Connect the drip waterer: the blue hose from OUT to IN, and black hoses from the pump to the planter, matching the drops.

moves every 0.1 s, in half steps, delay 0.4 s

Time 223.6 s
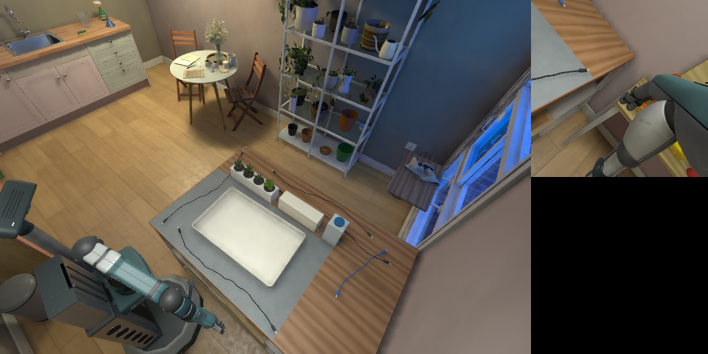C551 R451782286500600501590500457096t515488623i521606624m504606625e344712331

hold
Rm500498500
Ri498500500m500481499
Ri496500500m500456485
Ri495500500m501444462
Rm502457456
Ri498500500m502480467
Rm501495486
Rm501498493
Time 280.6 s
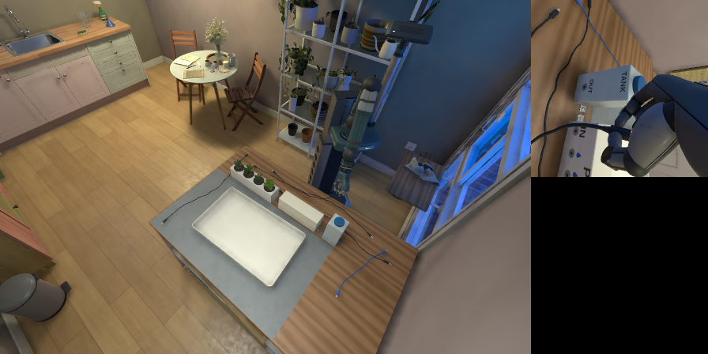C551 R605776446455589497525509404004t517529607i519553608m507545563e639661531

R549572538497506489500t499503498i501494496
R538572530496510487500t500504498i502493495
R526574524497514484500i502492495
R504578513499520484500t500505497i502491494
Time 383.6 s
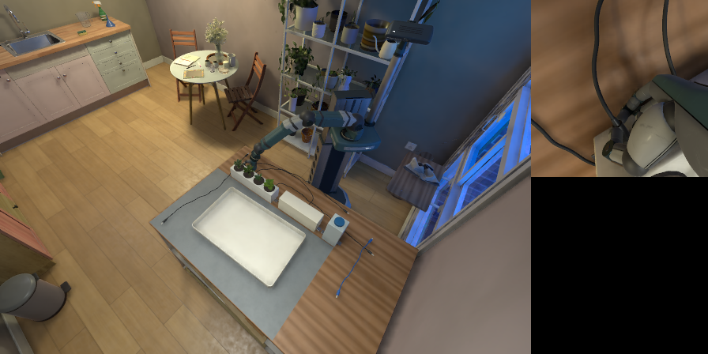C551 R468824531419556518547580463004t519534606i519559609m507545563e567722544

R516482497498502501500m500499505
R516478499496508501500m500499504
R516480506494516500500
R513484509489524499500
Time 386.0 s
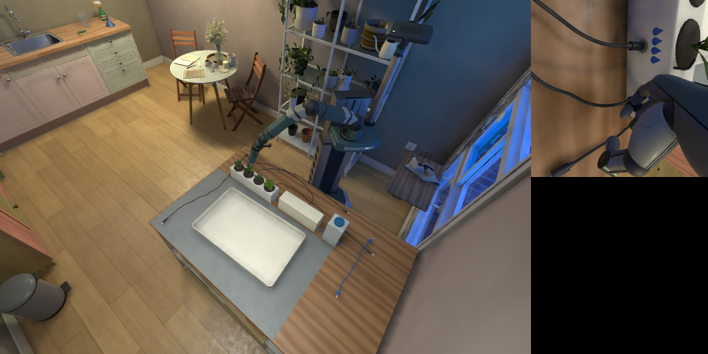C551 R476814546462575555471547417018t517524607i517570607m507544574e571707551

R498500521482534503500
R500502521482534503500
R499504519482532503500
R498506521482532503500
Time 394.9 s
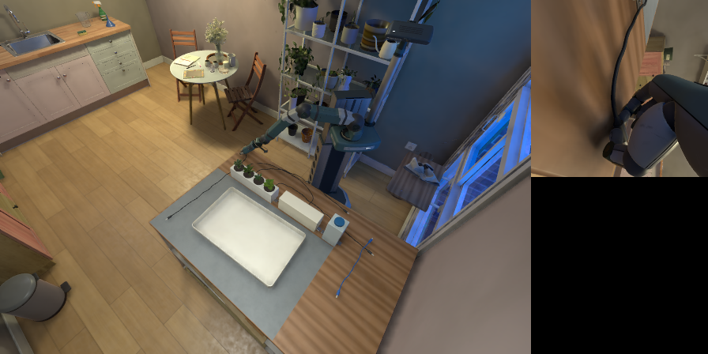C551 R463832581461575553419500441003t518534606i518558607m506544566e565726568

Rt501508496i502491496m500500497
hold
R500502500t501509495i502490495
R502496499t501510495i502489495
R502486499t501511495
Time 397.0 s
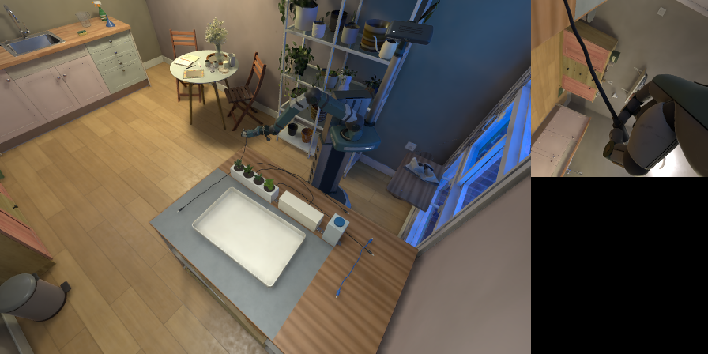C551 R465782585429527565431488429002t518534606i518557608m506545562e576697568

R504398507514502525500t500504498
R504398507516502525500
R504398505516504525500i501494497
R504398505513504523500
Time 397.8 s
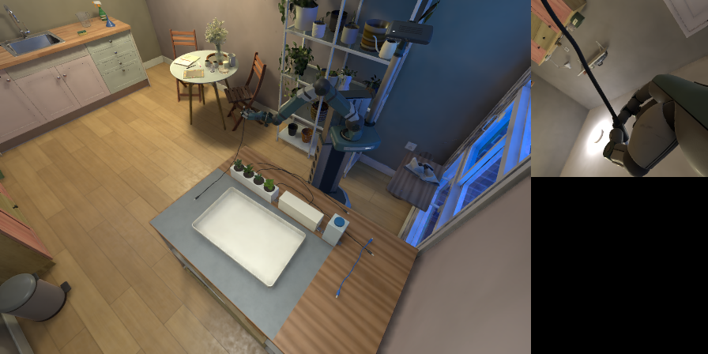C551 R467736587428485567436479426002t518534606i518557608m506545562e586683567

R502400501502500506500
R504400501501500504500
R504400501501500504500
R505400503502500506500
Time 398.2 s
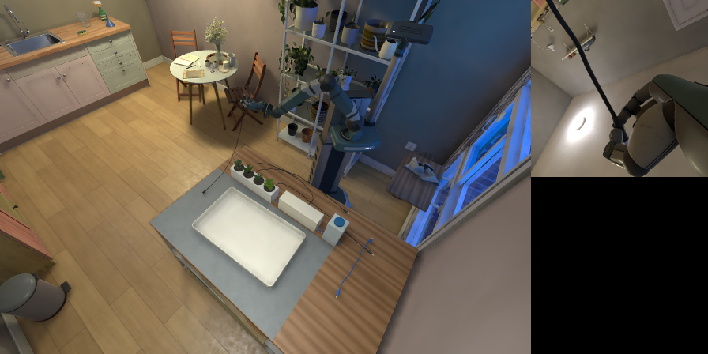C551 R468714588431473568437476426002t517534606i518557608m506545562e593676567

R503400503
R503400503501500504500
R504400501502500506500
R504400501502500506500
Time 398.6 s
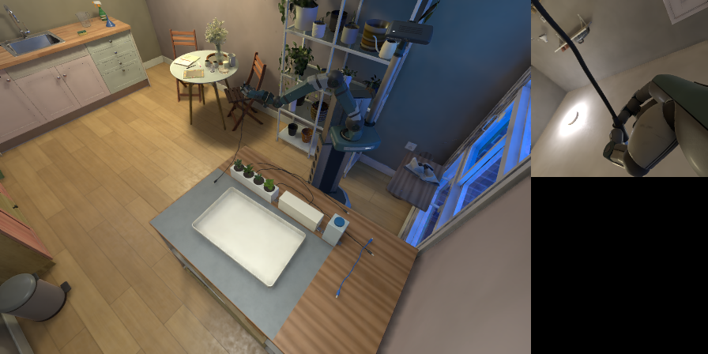C551 R469693588433470568437475426002t517534606i518557608m506545562e601670566

R504400501501500504500
R505402503501500504500
R505402503501502504500
R504408501503500503500
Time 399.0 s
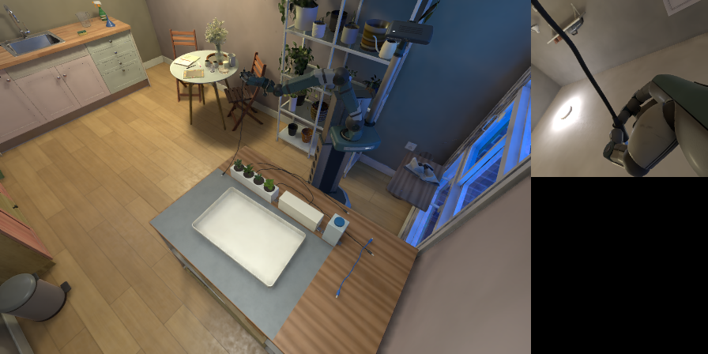C551 R469671589434467568438473426002t517534606i518557608m506545562e607666566

R504426499501500504500t501505498
R502448499501500504500
R500472500
R500490500
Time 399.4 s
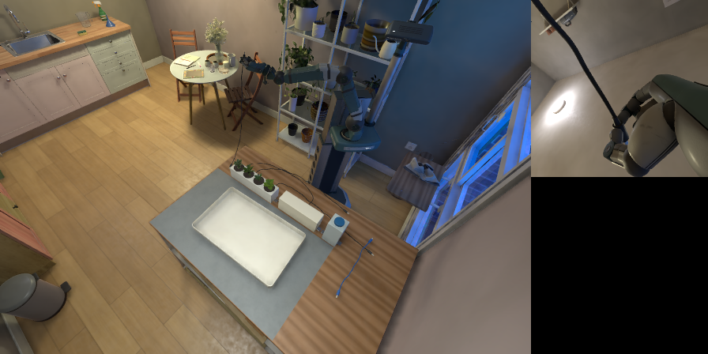C551 R470650590436464568438472427002t517534606i518557608m506545562e611664565

hold
hold
hold
hold
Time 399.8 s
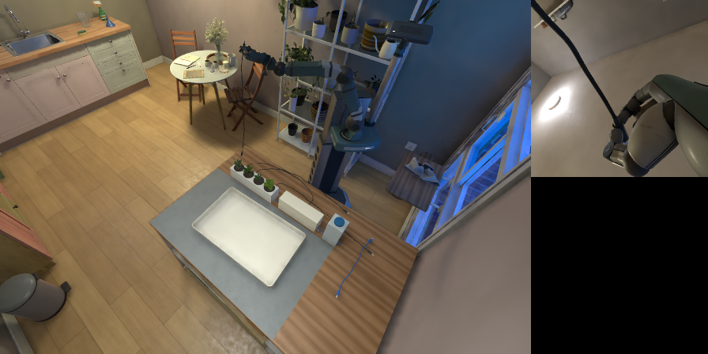C551 R471638590437463568438472427002t518534606i518557608m506545562e611664565

hold
hold
hold
hold
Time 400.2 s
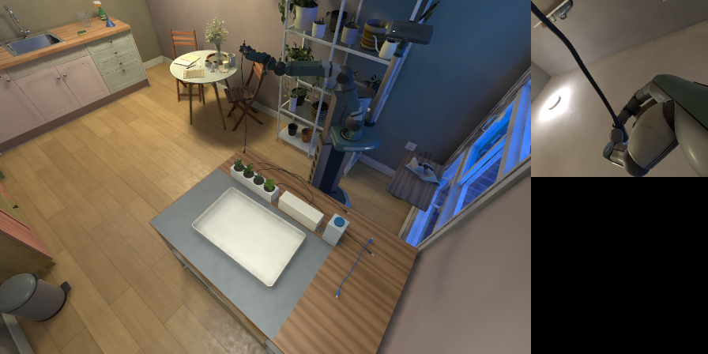C551 R471638590437462568438472427002t518534606i518557608m506545562e611664565

R509506481500498500500
R520514461499494498500
R533522436499490498500
R539530421499488498500
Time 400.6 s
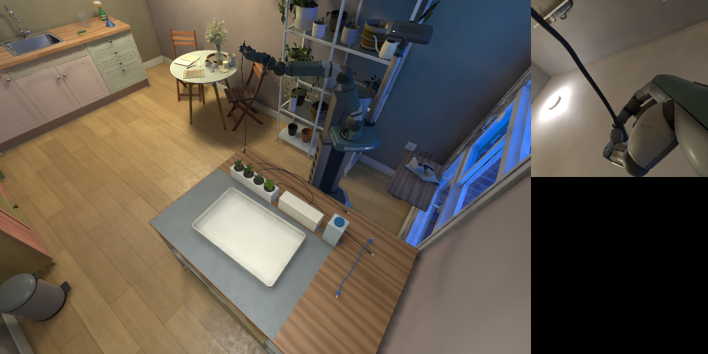C551 R471638590437462568438472427002t518534606i518557608m506545562e611664565

R543534414499486498500t501505497
R544536410501484496500t501507497i501493496
R546538411501484496500t501508496i502492495
R547540415500484494500t501509496i502491495
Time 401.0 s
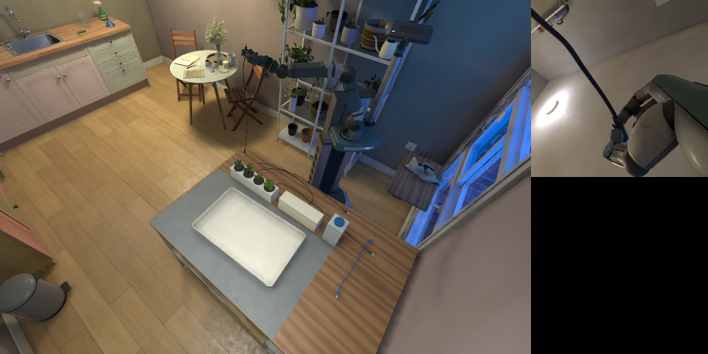C551 R475641582434463565441472424002t518534606i518557608m506545562e616661563

R550546422500484492500t501510495i502490495
R553554428500486487500t501511494i501489494
R557560433502486485500
R560562434504486484500
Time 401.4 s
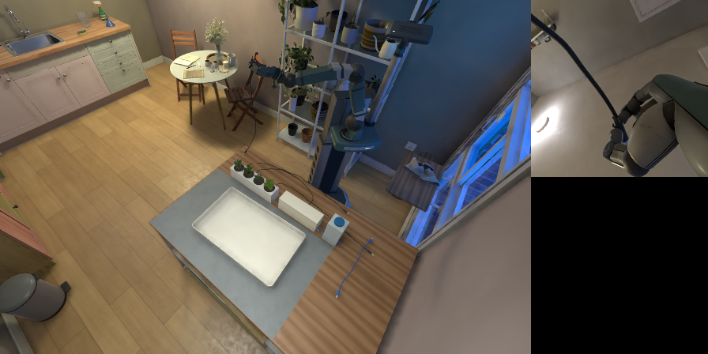C551 R484648563426464557449473418002t518534606i518557608m506545562e626658560

R560564436503486482500
R558564437503486482500
R558564437503486482500
R558564437504484484500
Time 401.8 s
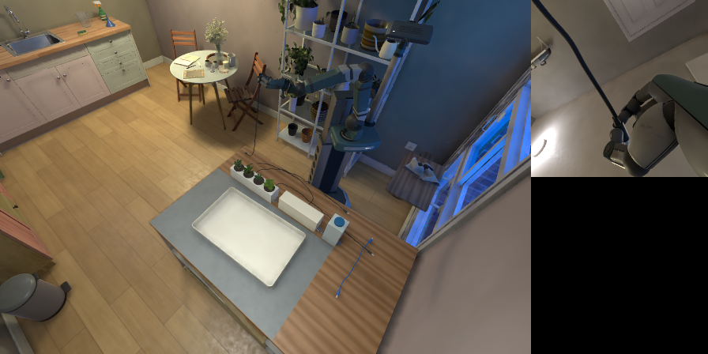C551 R495660547418471549456478413002t518534606i518557608m506545562e637656559

R558562437506484484500
R558562437506484484500
R558564437506482484500
R558564437506482484500
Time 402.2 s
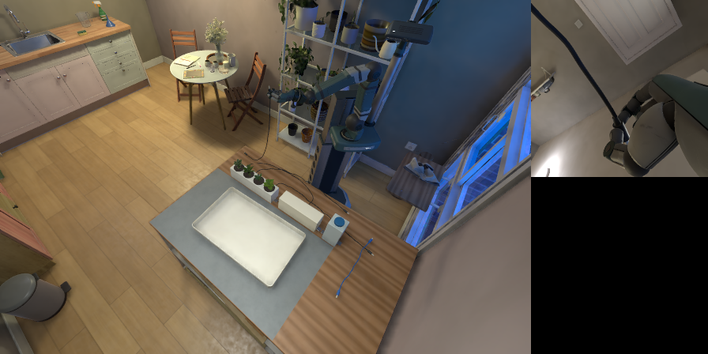C551 R508674534410480539463485408002t518534606i518557608m506545562e647655561

R558562437506482484500
R558564437507482483500
R558564437508482485500
R558564437508480485500
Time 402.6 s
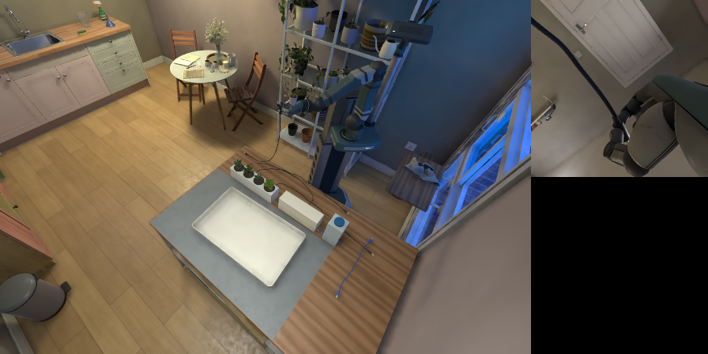C551 R520688520404489527473492404002t518534606i518557608m506545562e653655563

R558566437508480485500
R557568439510480484500
R556570442512482484500
R556572443512482484500
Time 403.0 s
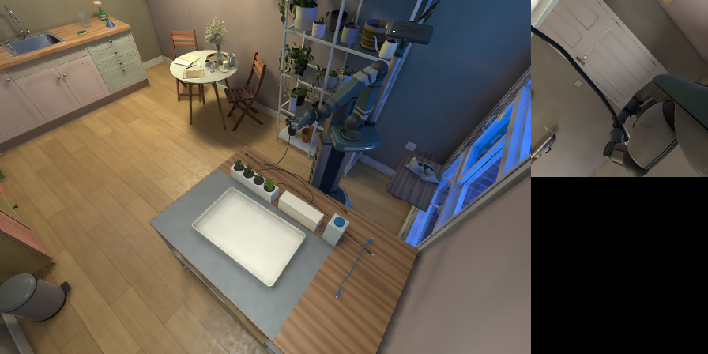C551 R532702507401499514486500401002t518534606i518557608m506545562e656655565

R558572443510482484500
R558572443512480486500
R558570443512480486500
R558572443512480486500
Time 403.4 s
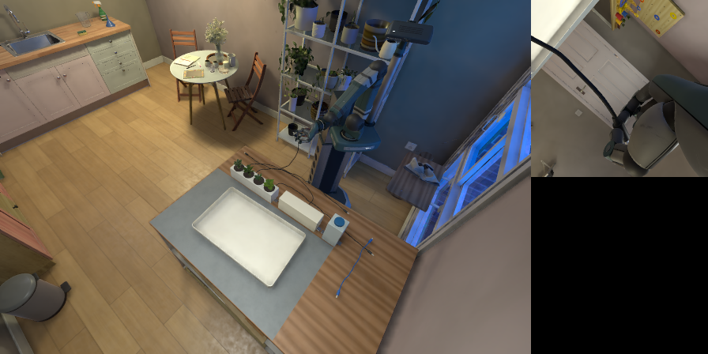C551 R544717494400510501500508400002t518534606i518557608m506545562e654655565

R559574445512480486500
R560574449513482488500
R561576452512482490500
R562578456510482491500
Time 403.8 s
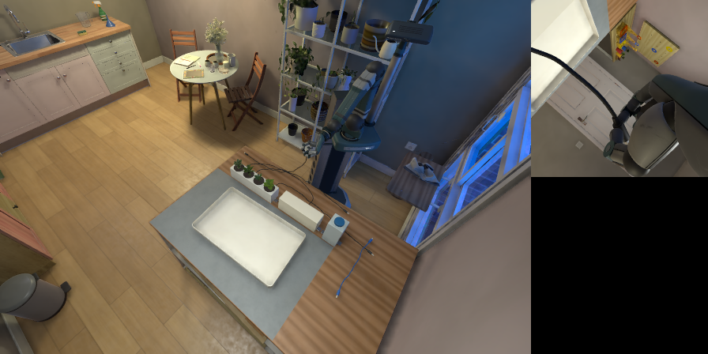C551 R556733482403520489514516402002t517534606i518557608m506545562e649655561

R562578456510482491500
R561578459512482492500
R559580461512482492500
R557584466512484492500
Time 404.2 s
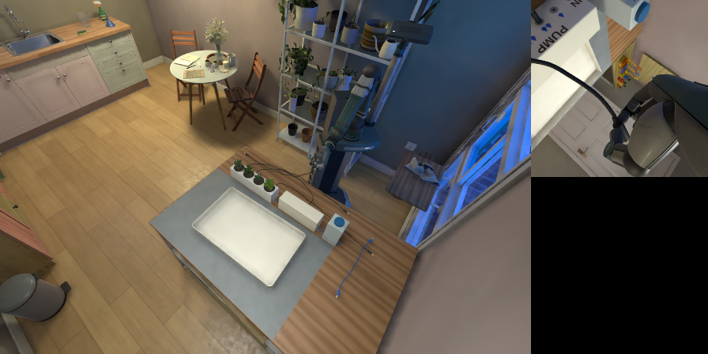C551 R568749471407530479529523407002t517534606i518557608m506545562e642656553

R551590474513486494500
R545594484513488494500
R539598492515490493500t502509496i502490495
R535600498515490495500t501505498i501494497
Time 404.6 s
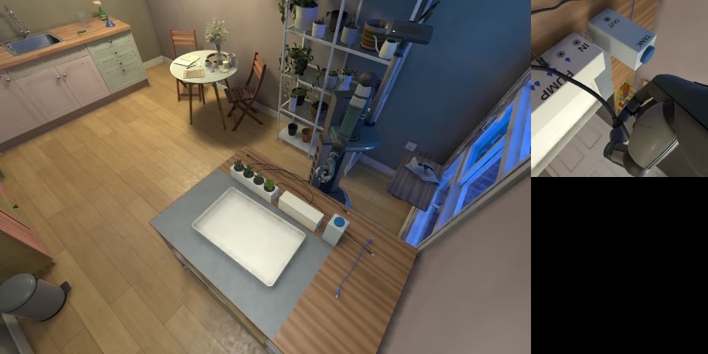C551 R581767463412537470541528414002t517534606i519557608m506545562e636659539

R530596497517490495500t501504498i501495497
R521588494519492494500
R507576488524496491500t501505498i501494497
R494564481529498487500t501506497i501493496
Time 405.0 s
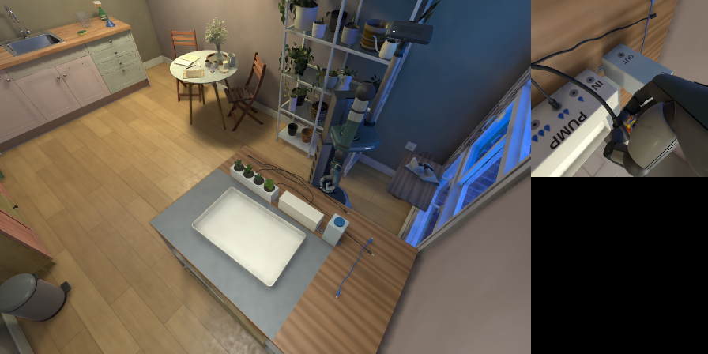C551 R590787459417544467550535421002t517534606i519557608m506545562e630667522

R484550475533500486500t501507497i502491496
R477544471533502486500t501509496i502491495
R474542470533502486500t501510495i502490494
R474540470533500486500t501511494i501489493
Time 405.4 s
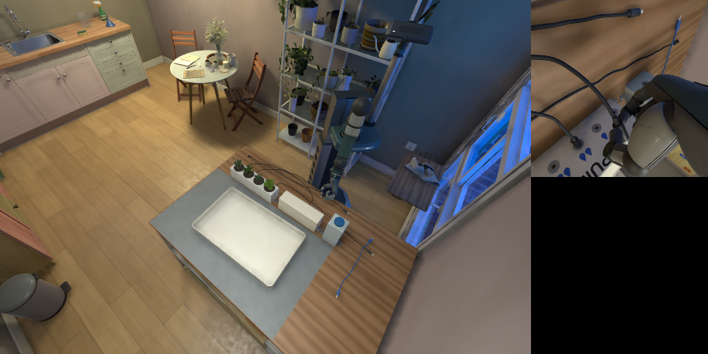C551 R594807458421552469556543429002t518534606i519557608m506545562e625677508

R479532477528500488500
R485524484518502490500i502489494
R493512492509502495500t501509496i502491495
Rt501505498i501494497
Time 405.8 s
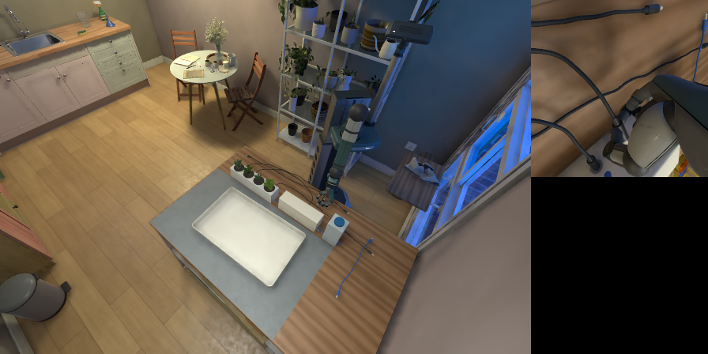C551 R589818453426566484560553441002t518534606i519557608m506545562e622683504

Rt501504498i501495497
hold
R500500500500498500500
R496504495506494500500
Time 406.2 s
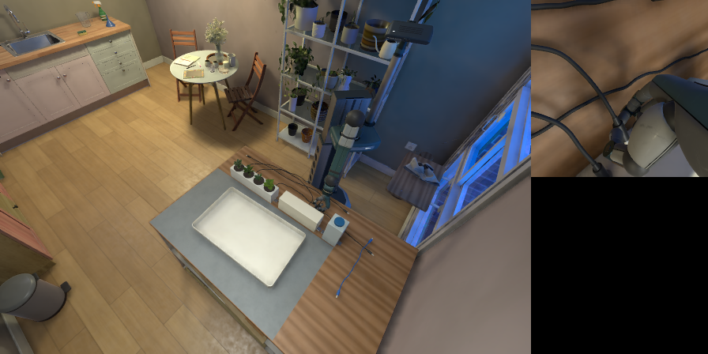C551 R586823450431572495564557449002t518534606i518557608m506545562e619689500

R490506488512492498500
R487506483512492498500
R485504484510494497500
R487502485
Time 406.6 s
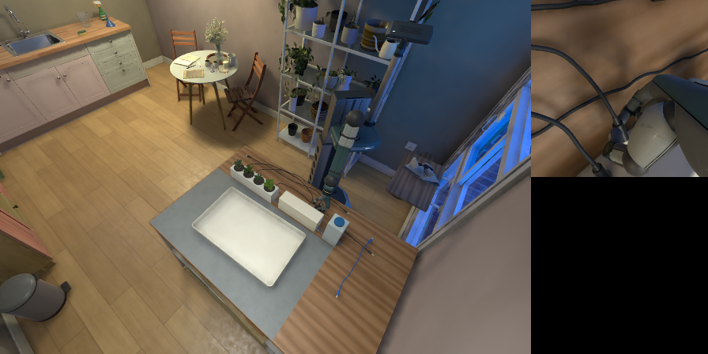C551 R586823450431572495564558449002t518534606i518557608m506545562e620689500

R490500486502498499500
R493500490
R493500492
R494500493
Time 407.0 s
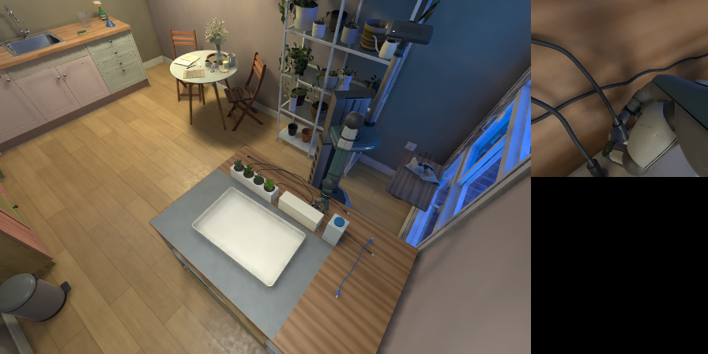C551 R583825447432573497567561458002t518534606i518557608m506545562e618692498

R496500495
hold
hold
hold
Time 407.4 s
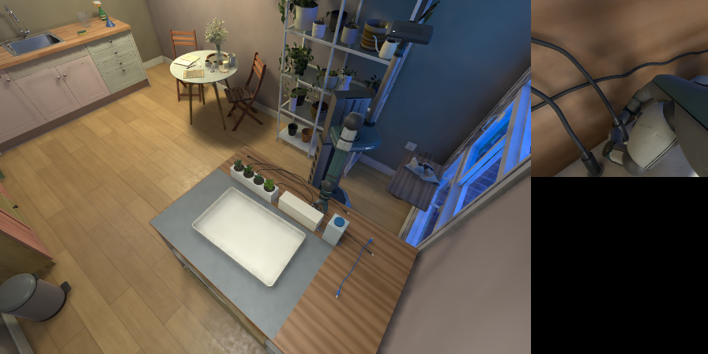C551 R582825444432573497568561459002t518534606i518557608m506545562e617693497

Rt500507497i502493497m500500501
Ri502492496
Rt500507496
hold
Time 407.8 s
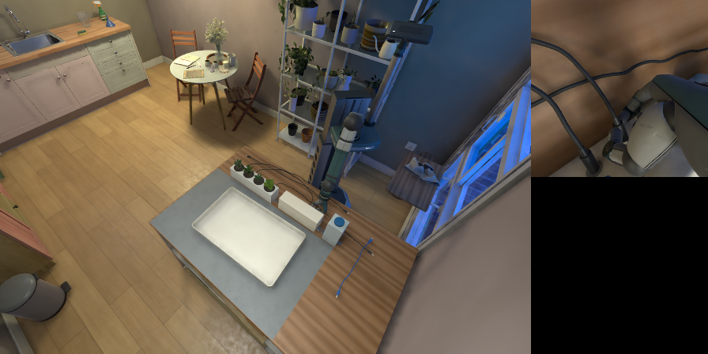C551 R581825444432573497568561459002t519534606i518557608m506545562e617694497

hold
R498500499
R494500495500500500500
R494500493
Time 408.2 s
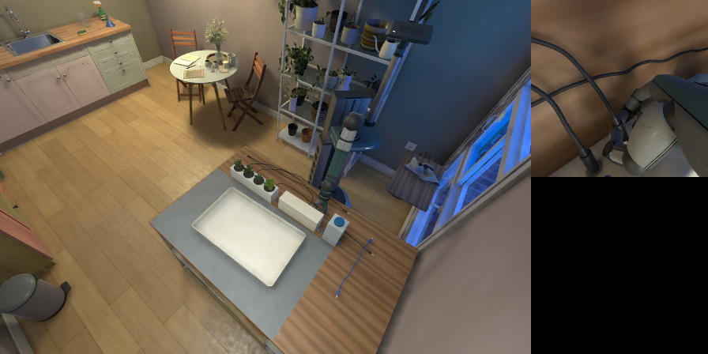C551 R581825444432573497568561459002t518534606i520557608m506545563e617694497

R494498493t500509496i501491495
R493498492t500510495i501489494
R493498492502498499500t500507497i500492496m500500499
R493500492t500509496i500491495
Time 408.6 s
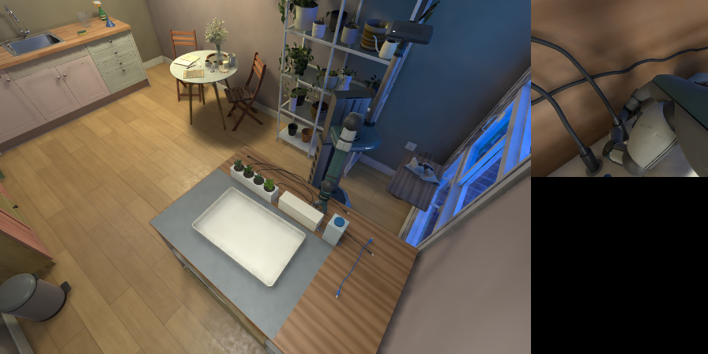C551 R581825443432573497568561459002t518534606i520557608m506545563e617694497

R493502492502498499500t500510495i502489494
R493500490502498499500t500512494i503487493
R493498490502498499500t500513493i503486492
R493498490t500515492i503485490
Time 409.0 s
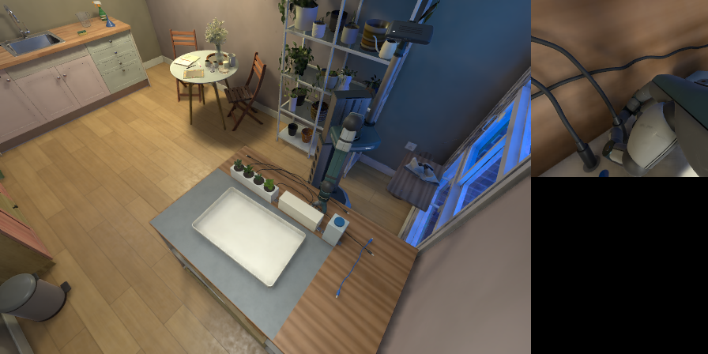C551 R580824442432573497568561460002t519534606i518557608m506545563e617694497

R493498492500498500500t500516492i504484490
hold
Ri503484490
hold
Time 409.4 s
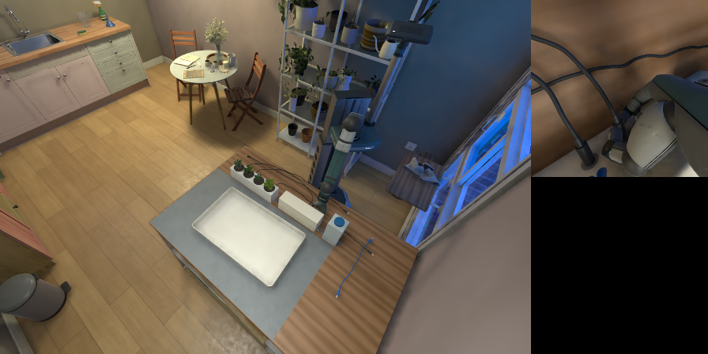C551 R579825441432574497569562462002t519534605i518557608m506545562e616695496

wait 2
R494498495500500500500
R496498495
R499498496498502501500
R502500501496504501500
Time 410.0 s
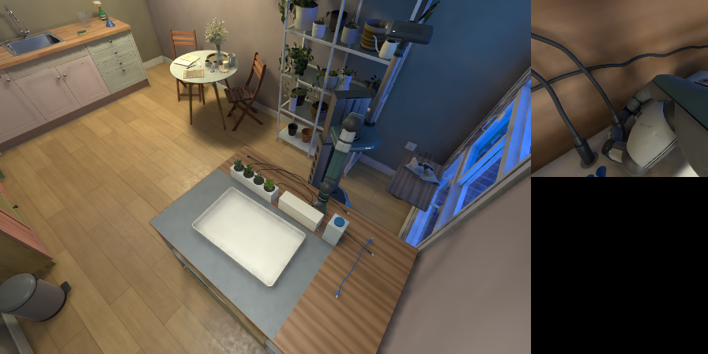C551 R579825441432574497569562462001t520535606i519557608m506545562e616696496

R506500505496504501500
hold
hold
R502500499502500499500t500512494i502487492
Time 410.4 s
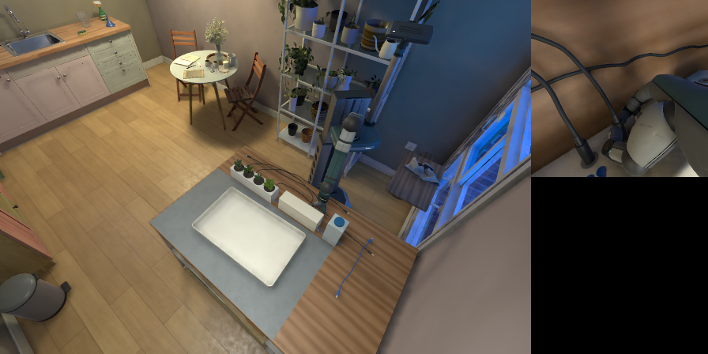C551 R579825441432573497569562461001t520535606i519557608m506545562e616695496

R499500498502498499500t500504498i501495498
R499500498502498499500t500499500i500501500
Rt499497501i497503499
Rt499495501i498505499
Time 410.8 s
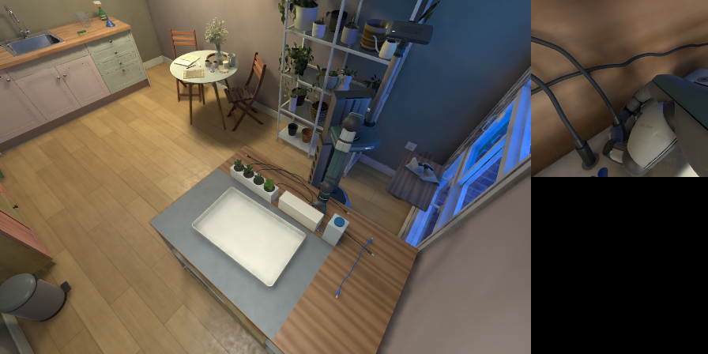C551 R579825442432573497568561459001t519535606i519557608m506545562e617695497

R500500500t498489501i498512499m500499505
R504492501t498490499m500499506
R510484499t499495499i499507500
R522476496498498501500m500500506
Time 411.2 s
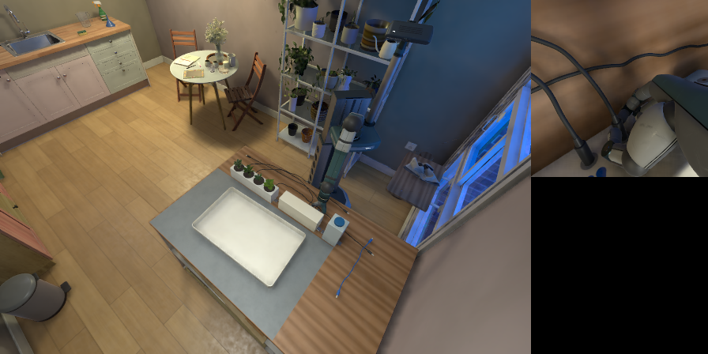C551 R579825441432573497568562461005t519533607i519560608m506545562e617695496

R534472490496500499500i500499500m500500506
R556470477491504498500t500501500m500499505
R573474465484508496500
R587478455482512495500
